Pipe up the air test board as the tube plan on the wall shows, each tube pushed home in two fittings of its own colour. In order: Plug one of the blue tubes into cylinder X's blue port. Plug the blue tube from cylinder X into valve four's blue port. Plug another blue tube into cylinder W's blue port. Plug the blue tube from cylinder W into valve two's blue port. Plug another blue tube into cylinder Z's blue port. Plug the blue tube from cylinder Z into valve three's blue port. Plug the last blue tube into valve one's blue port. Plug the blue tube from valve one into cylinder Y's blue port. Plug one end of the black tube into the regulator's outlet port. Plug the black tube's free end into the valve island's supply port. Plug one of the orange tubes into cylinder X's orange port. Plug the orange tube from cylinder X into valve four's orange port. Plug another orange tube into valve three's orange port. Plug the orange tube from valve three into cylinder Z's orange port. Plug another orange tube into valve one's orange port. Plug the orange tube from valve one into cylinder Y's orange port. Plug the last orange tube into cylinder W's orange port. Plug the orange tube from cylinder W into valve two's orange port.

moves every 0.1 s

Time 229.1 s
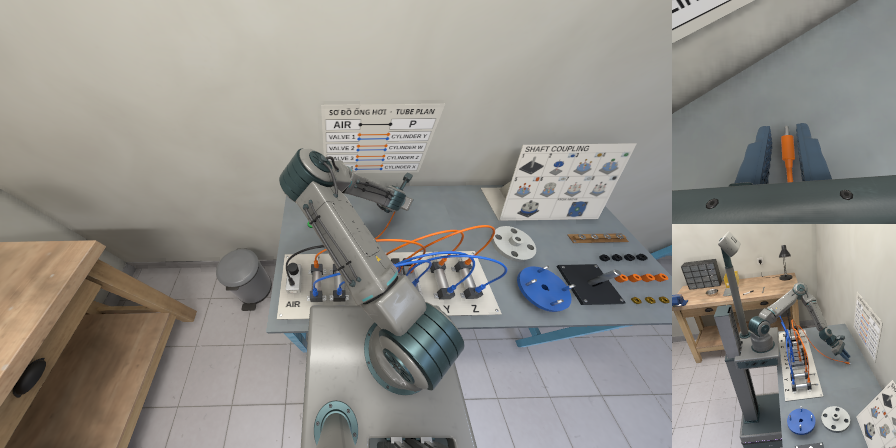C554 R568680407538571560584501446022e485584340 E500554

R501524500e493530505
R501522500500501500500e491531503
R500516500e492526501
R500508500
R500503499500500500478
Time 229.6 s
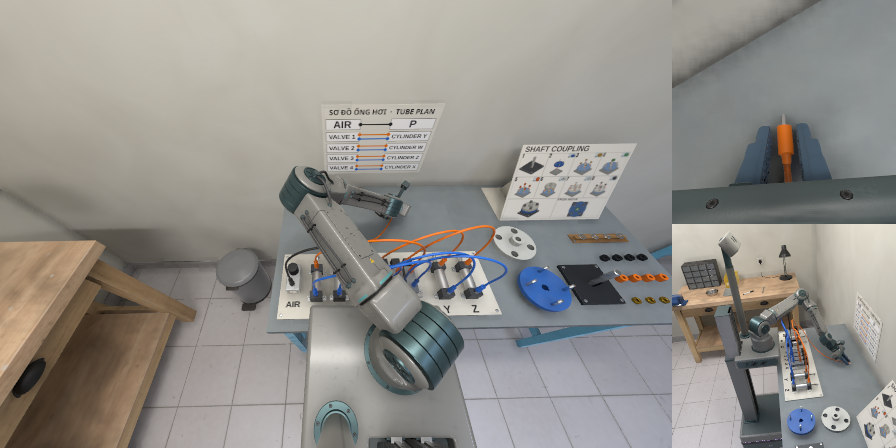C554 R569689407539571559583501445022e482596341 E500554

hold
hold
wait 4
R500498500
R500496500
R500491500
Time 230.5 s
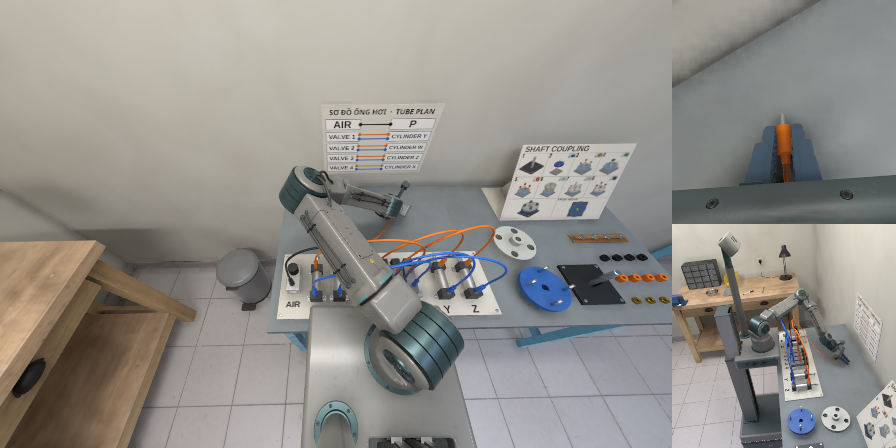C554 R568688407539571559583501445013e482595341 E500554

R500485500500499500500
R500473500499496501500
R500463499497491502500
R500461497493484503500
R499467495488477504500
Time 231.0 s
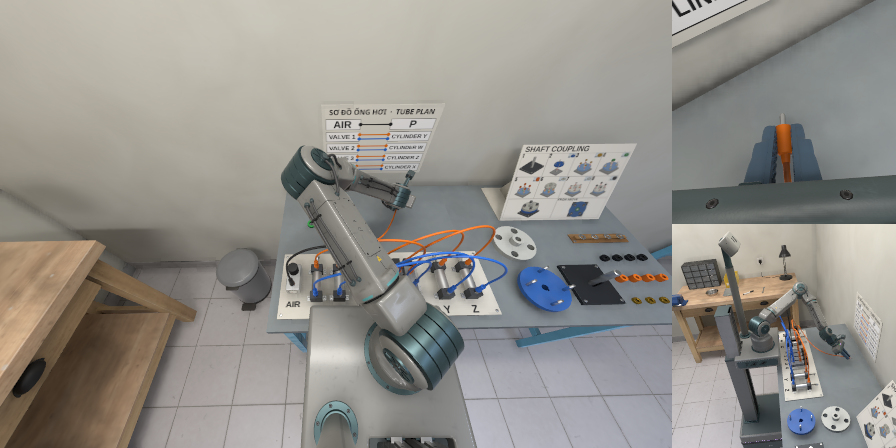C554 R568675407530574560589500455013e488578339 E500554

R497475493485474505500e544448498
R496479491484473505500e540460498
R494483488483474503500e530473497
R493484484481475502500e519481496
R491486476478481500500e504490494
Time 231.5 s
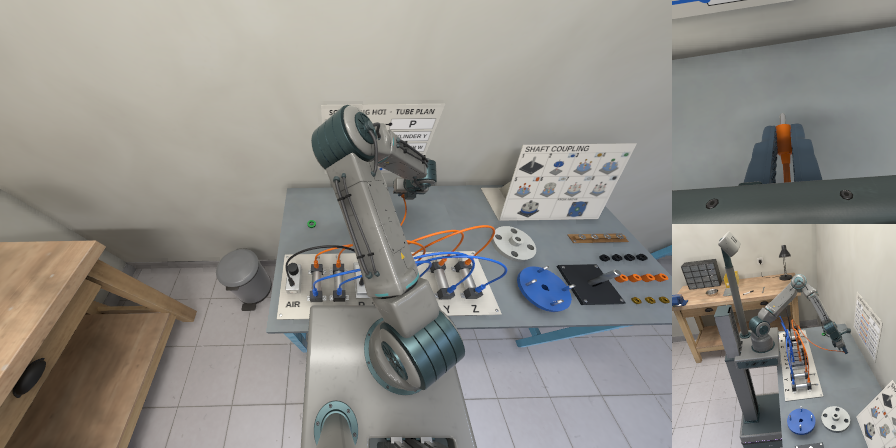C554 R565664402501590544600500498012e505560338 E500554

R489487468474489499500e490498494
R487492463473502499500e478507495
R488496462475514500500e475515498
R489500463477521501500
R489501464479524502500
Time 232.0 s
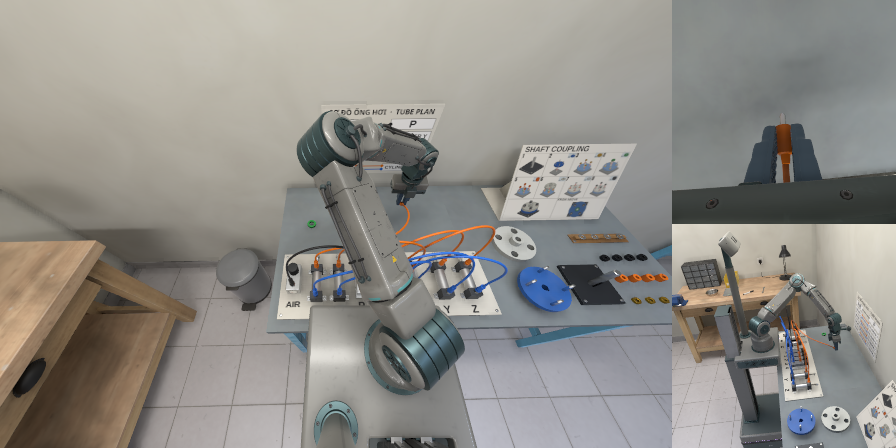C554 R560660387499600508600501496012e497563336 E500554

R488502464479524503500
R487502462479523505500
R485502457477516507500
R483502452474508509500
R482503449472499511500e502513509
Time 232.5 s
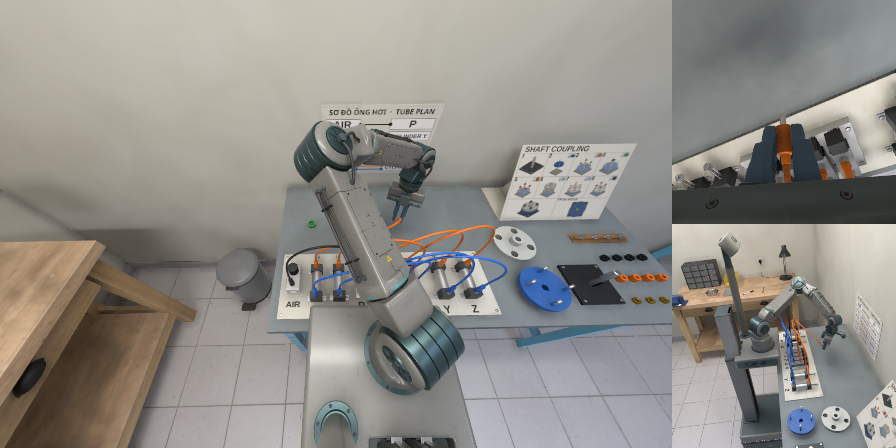C554 R553661365487594468592500461012e495568338 E500554

R481503447472493511500e498516508
R481505443474490509500
R481506439478489507500
R483508443486492505500
R486508451
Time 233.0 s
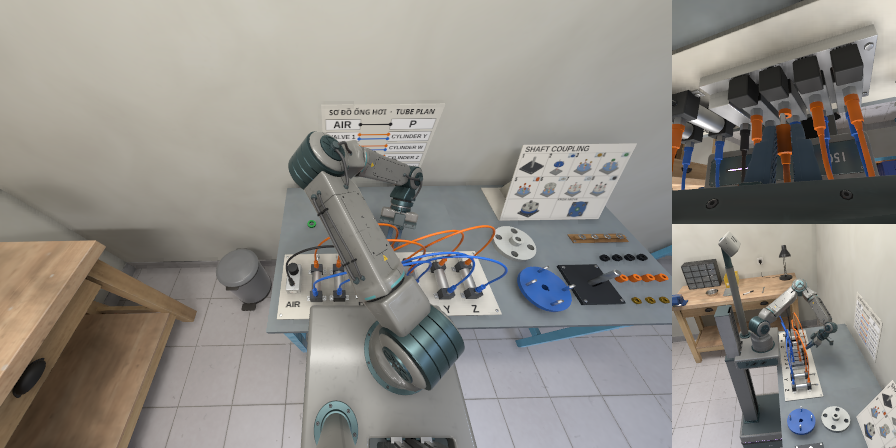C554 R544663337482572433597500474012e491573339 E500554

R491506466
R495504478
R498502491499500500500
R499501497
hold
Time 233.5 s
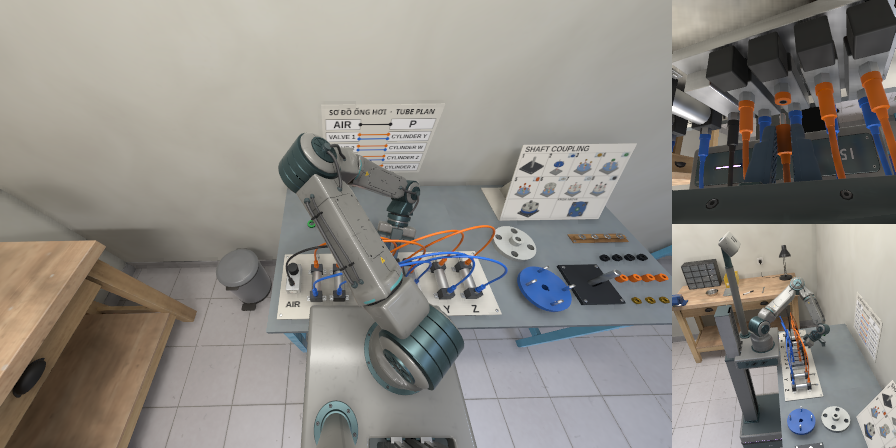C554 R541665327482571432597500475012e487572336 E500554

R500500500
hold
hold
hold
hold
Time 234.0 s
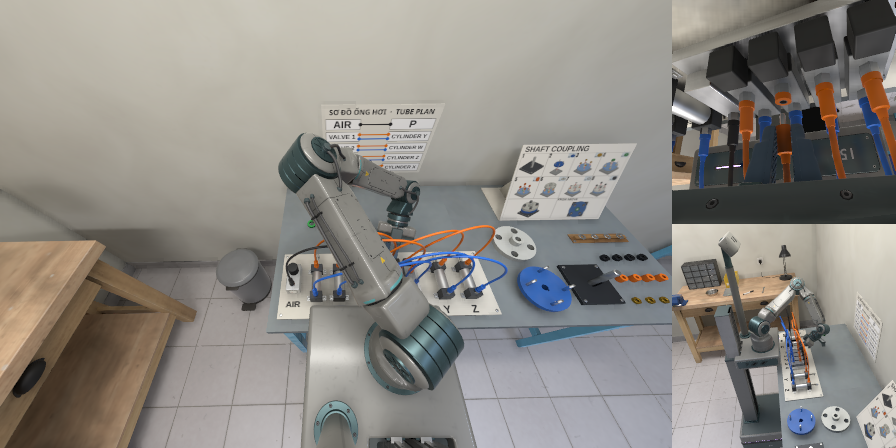C554 R541665327482571432597500475012e487572336 E500554

R501502499
R501505499498500501500
R501506499
R500506499498500501500
R500504499
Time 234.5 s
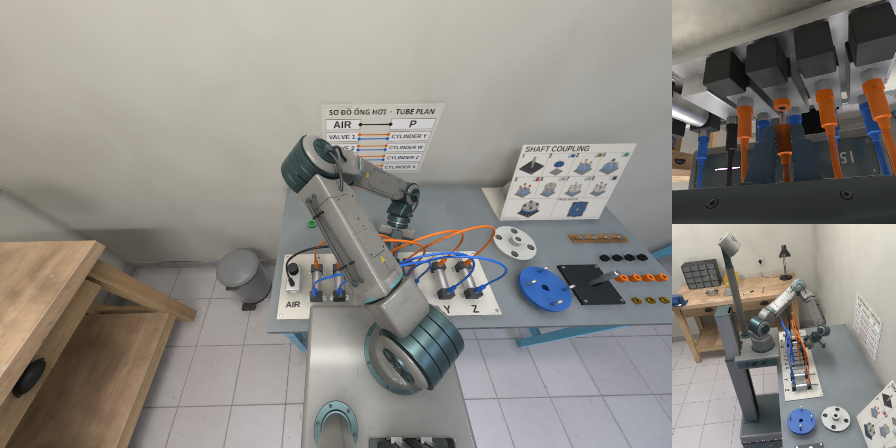C554 R541667326481569430597501475012e488574337 E500554

R500504499
R500506500
R500507500
R500507500
R500508501
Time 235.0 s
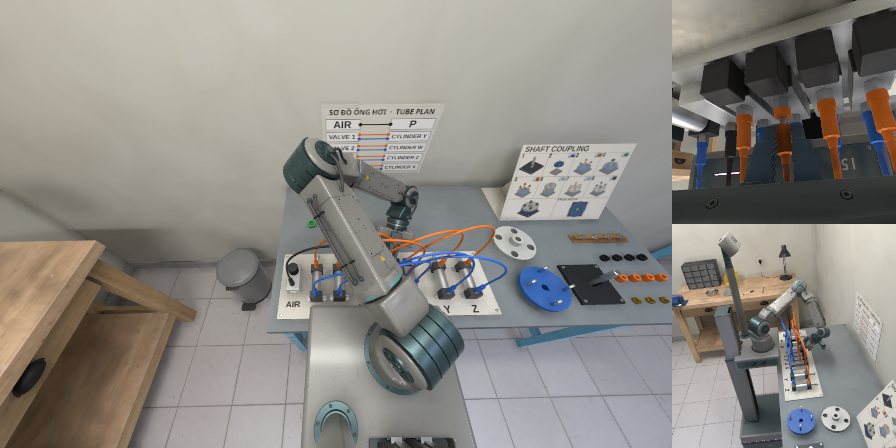C554 R541670326481568430597501475012e488576339 E500554

R500510500
R500512500
R500513499e496509502
R500515499
hold
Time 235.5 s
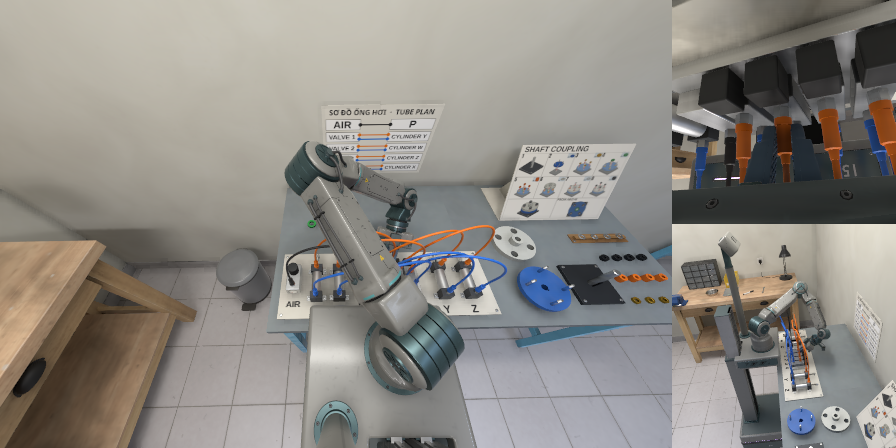C554 R541672326481567429597501475013e488579341 E500554

R500511499
R500508500
R500504500
R500501501
R500499501
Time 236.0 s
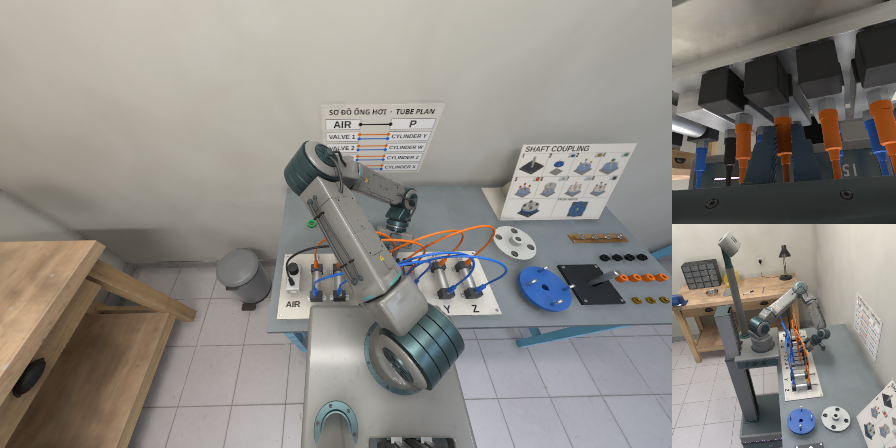C554 R541672326481568429597501475012e488579340 E500554

hold
hold
hold
hold
hold
R501499501500500500512
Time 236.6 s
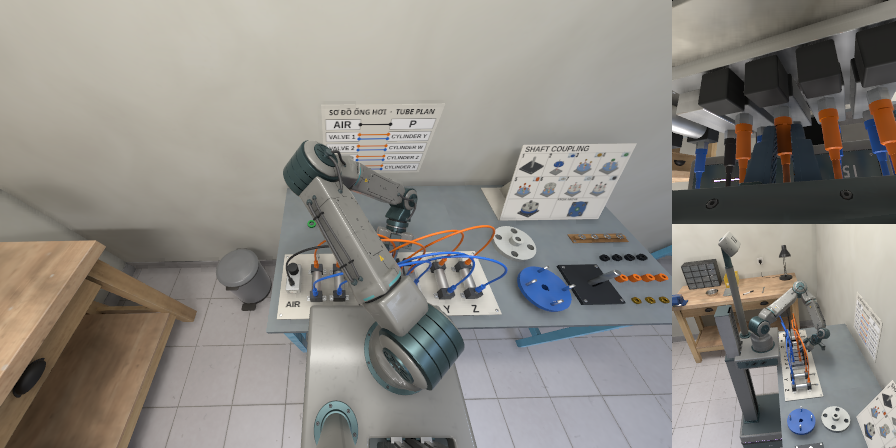C554 R541672326481569430597501475012e488578339 E500554

hold
hold
hold
R500499502
R501497507
R504493515
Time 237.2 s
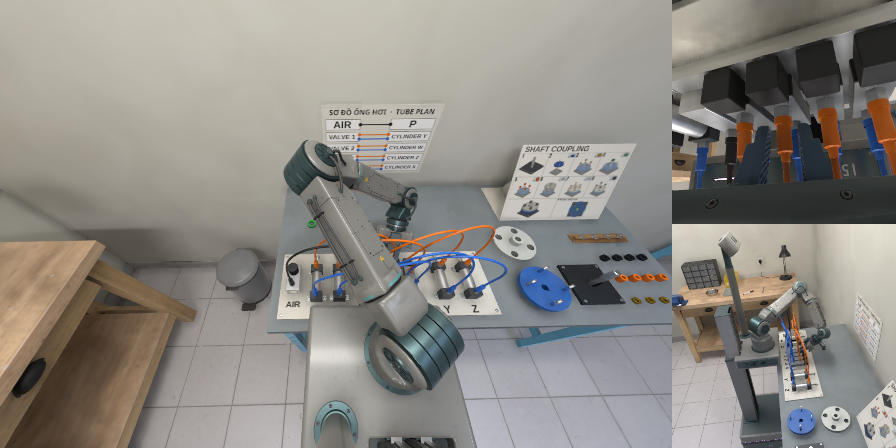C554 R541671327481569430597501475024e488578340 E500554

R507485526
R510474535502500499509
R510459537507500498500
R509447536513500497511
R507441537517500496500
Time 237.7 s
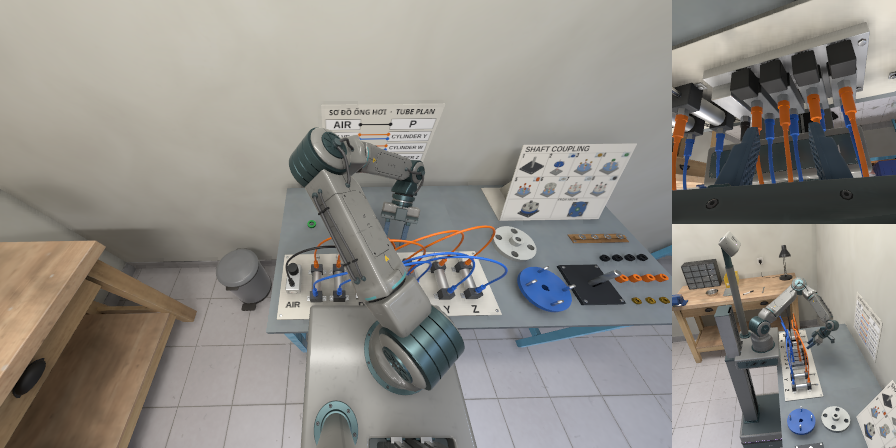C554 R546656343483575436597501475044e492569337 E500554

R505443538517500496506e501464475
R502450536513500497500
R501461530508500498500
R500474521
R500485513
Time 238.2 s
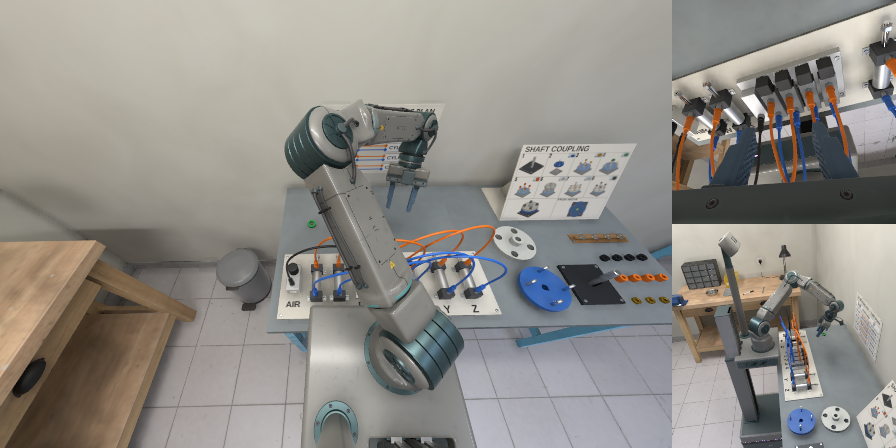C554 R547633359487587452597501475050e494556329 E500554

hold
R500498501
hold
R500500500
hold
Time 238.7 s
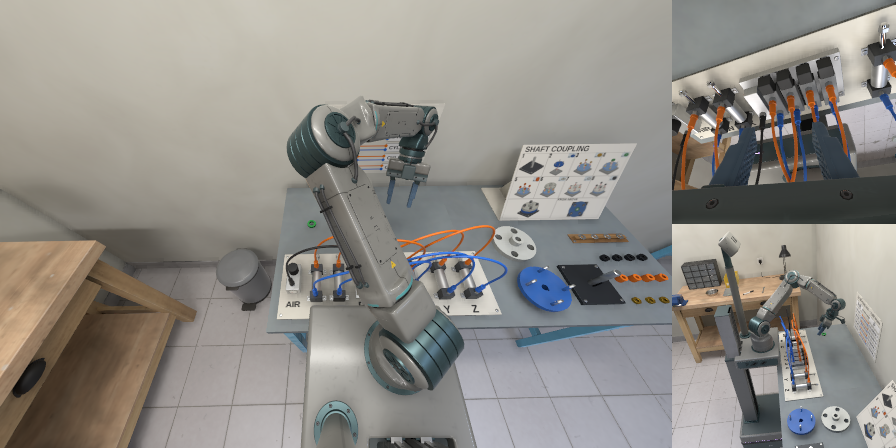C554 R547631361487587452597501475050e495556329 E500554

hold
hold
hold
hold
hold
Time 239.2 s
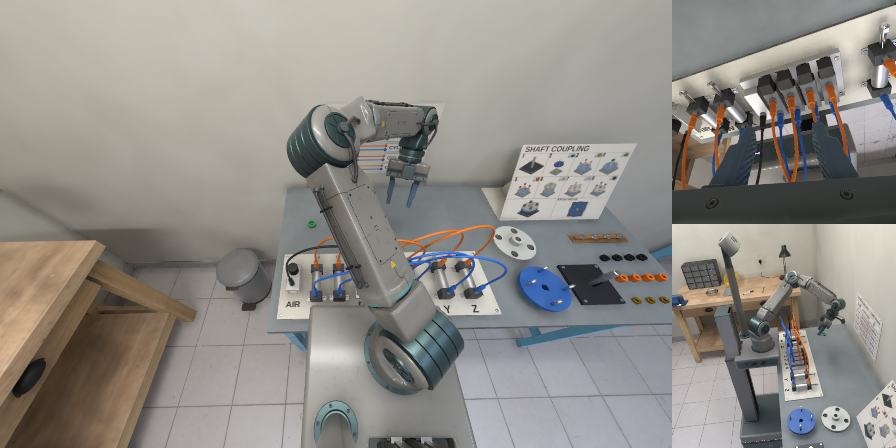C554 R547631361487587452597501475050e495556329 E500554

done
